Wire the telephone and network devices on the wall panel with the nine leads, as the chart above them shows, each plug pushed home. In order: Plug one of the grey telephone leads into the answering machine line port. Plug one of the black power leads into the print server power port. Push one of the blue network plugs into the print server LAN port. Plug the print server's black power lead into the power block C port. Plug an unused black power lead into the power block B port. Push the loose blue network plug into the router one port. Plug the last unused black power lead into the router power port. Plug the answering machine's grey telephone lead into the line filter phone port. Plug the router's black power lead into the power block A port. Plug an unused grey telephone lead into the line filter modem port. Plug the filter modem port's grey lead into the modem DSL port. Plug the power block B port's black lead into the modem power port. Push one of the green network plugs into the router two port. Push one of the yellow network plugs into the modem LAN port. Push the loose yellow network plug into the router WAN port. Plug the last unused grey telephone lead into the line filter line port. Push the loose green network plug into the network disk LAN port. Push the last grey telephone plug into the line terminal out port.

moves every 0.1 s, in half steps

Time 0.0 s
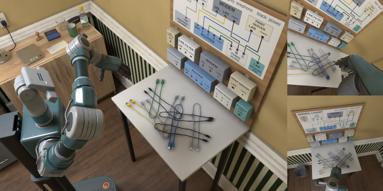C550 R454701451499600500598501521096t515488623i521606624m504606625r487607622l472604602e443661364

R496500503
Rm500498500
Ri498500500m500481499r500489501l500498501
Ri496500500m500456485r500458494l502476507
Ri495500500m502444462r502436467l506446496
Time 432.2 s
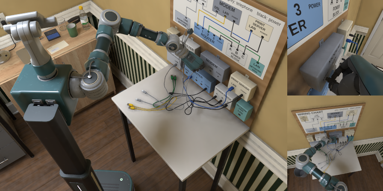C550 R558747507536586535565504424000t516537624i517558625m506545562r490543556l478542551e447675513

R504498506
Rt505518493
R502500505
hold
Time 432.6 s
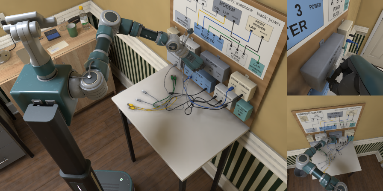C550 R559747507536586535565504424000t515537624i517558625m506545562r490543556l478542551e447676514

hold
R497498501
R493498497t504513495i501487495
Rt501504499i500495499
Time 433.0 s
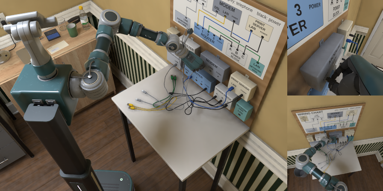C550 R558747507536586536565504424000t516537624i517558625m506545562r490543556l478542551e447675514

Rt499500500i500501500
Rt499499500i501501500
Rt500498500i501502500
hold
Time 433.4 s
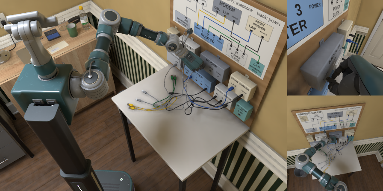C550 R558747507536586536565504424004t515534624i517561625m506545562r490543556l478542551e446675514

hold
hold
hold
R494502493
R493504492
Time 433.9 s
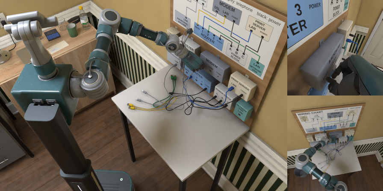C550 R558747507536586536565504424004t515534624i517561625m506545562r490543556l478542551e446674513

Rt500498500i499500500m500499503r500498502l500499502
Rm500499506r500498504l501498503
Ri499501500r500499503l501498503
Rt500504500i500496500m500500509r500499508l501498507
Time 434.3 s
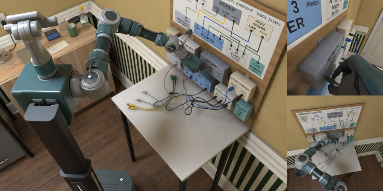C550 R557748507536586536565505424006t515532624i516562625m506544567r490541559l479540554e446674513

Ri500496500r500499507
Ri500495500
Rt500501500i500499500
Rt500507497i501492497m500500499r500500499l500501499
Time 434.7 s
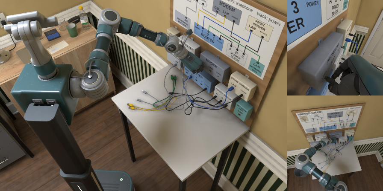C550 R557748506536586536565504424002t515534625i516559626m506544574r490540566l479539560e446674513

Rt501515495i502485494m500500497r500500497l500500497
Rt502519493i503481492l501500497
R497498496m500500497r500500497l501500497
Rt502518493m500500497r500500497l501501497
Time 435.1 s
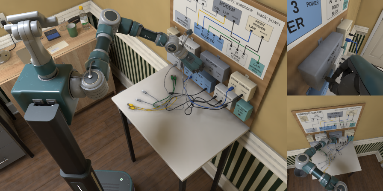C550 R557748506536586536565504424000t515536624i516558625m507544571r490540562l479539556e446674513

Rm500500497
Rm500500497r500500497l500500498
Rm500500497r500501497l500500498
hold
Rm500500497r500501498l500501498
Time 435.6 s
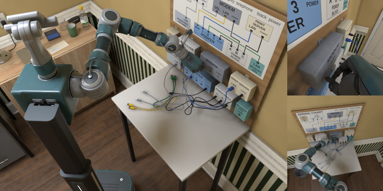C550 R557748506536586536565504424000t516536624i516558625m507544567r490541559l479540553e446674513

hold
R496500498507500494500t501518493m500500497r499501498e509484495
R496502498517500484500
R499504484517504477500i503481492m500501498l500501499e575388449
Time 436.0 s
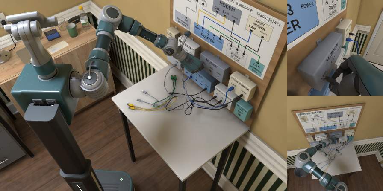C550 R557748507540582540565505424000t515537624i516558625m507544564r490542557l479540552e448669512

R495504487517504479500e620362410
R493502497516500481500r500502499e612400412
R491500500518498480500
R491500500521500474500
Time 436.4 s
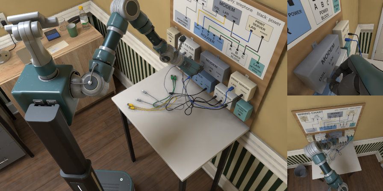C550 R558749505552571548565504424000t514537624i516558625m507545563r490543556l478541551e469648496

R493502501519500478500e533514491
R495500502
R496498500504500497500
hold
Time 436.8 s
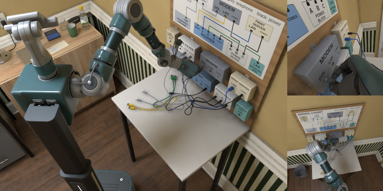C550 R557749506558561554565505424000t514537623i516558625m507545563r490543556l478541551e472649495

hold
R499494502e497506505
R498492504t504519493i504480492e488508512
R500492504e487510514
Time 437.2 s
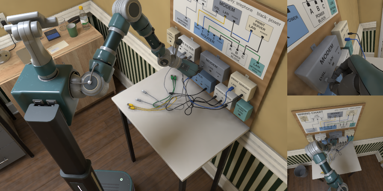C550 R557748506558561553565505424000t515537623i517558625m507545563r490543556l478541551e471649496

R501494507e490512513
Re493510510
hold
hold
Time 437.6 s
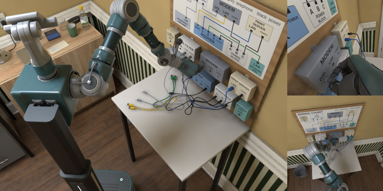C550 R557748506558561553565505424000t516538623i520559626m507545563r490543556l478541551e468650498

R502498510e497510507
R502500514e491516514
Re492514512
Rt504517493i499478490
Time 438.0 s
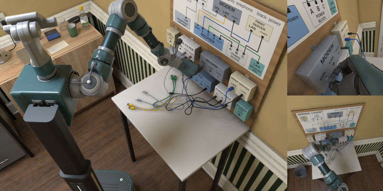C550 R557748506559561553564505424000t515538623i521559626m507545563r490543556l478541551e467652500

hold
hold
Rt502512495i494492496
Rt502511496i493494497
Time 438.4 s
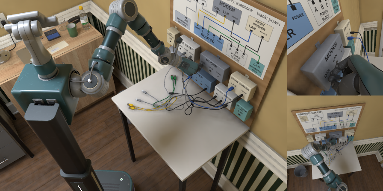C550 R558748510558561554565504424000t513545620i522548622m507545562r490543556l478541551e466652500

Rt501491504i492510504m500498509r500497507l501498506
Rt504495504i496505504m499498512r500497510l501498509
Rt506498503
Rt504503501i499502502
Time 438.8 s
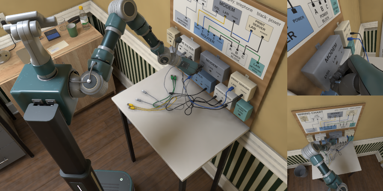C550 R557747509558560554565504425000t511538625i517548624m506543574r490540565l479539559e466652500

R495500496t504506499i500500499m500501500l500500501e492506507
R493496497t504507498i500499499m500500497r500500498l500500498e485506508
Ri500499500r500500497e490506506
Ri500499500m500500497l500500497
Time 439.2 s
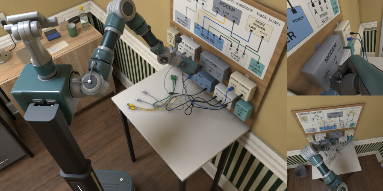C550 R557747509558561554565505424000t511540624i517549624m506543572r490540564l479539558e464652500

R497498496t504505499m500500497r500500497l500500497
Rr500501498
Rt504504499i501499500r500501498l500501498
R497494496
R497488496m500500499
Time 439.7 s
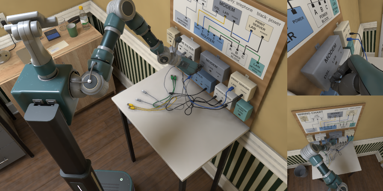C550 R557747509558561554565505424000t511541624i518549625m506544569r490541561l478540555e464652500

R497484496l501500500
R495484496t503503499i500499500
R493486497t503500499i500502500m500500501r500500501l501500501
R493490497t503494500i499509501m500500503r500500502l500499502
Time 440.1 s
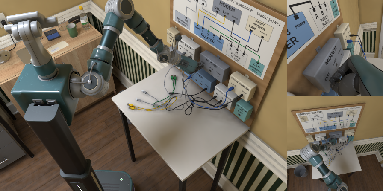C550 R556744508558561554565505424000t511539624i518549625m506543569r490541561l479540555e463649500

R495494497t503488500i499517501m500500505r500501503l500498503
Rt503488500i499519501m500500505r500500503l500498503
R497498496t501492500i498512499l500500502
Ri499505499
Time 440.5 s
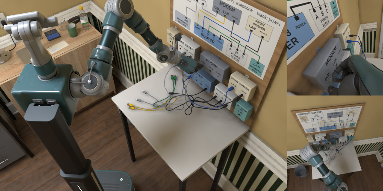C550 R556744508558561554565505424012t514528624i517566626m506543574r490541564l478538558e463649500

Rr500499501l500501501
Ri499500500
Rt500501500r500499501
R495492497r500500501
R494484495r500500501
R494484495
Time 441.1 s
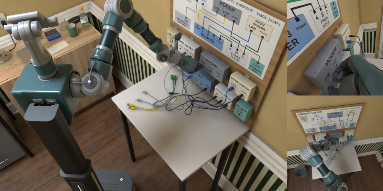C550 R556742508558561554565505424012t515528624i515566626m506543574r490540566l478539559e462648499

hold
hold
hold
hold
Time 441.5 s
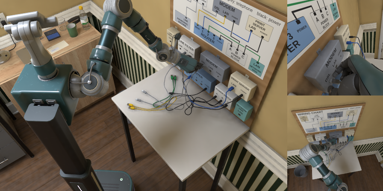C550 R556742508558561554565505424012t515528624i515566626m506543574r490540566l478539559e461647499

hold
Re486518516
Re465536532
Re453546540
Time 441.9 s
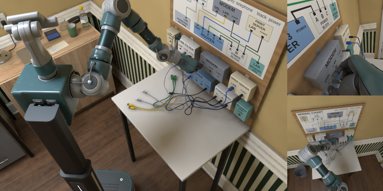C550 R556742508558561554565505424012t515528624i515566626m506543574r490540566l478539559e458650502

Re456548537
Re466548530
Re468540525
Re475540521
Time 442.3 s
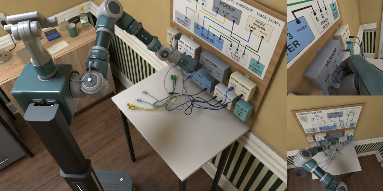C550 R556742508558561554565505424012t515528624i515566626m506543574r490540566l478539559e449658508

R497500496e478536518
Re482534516
hold
hold
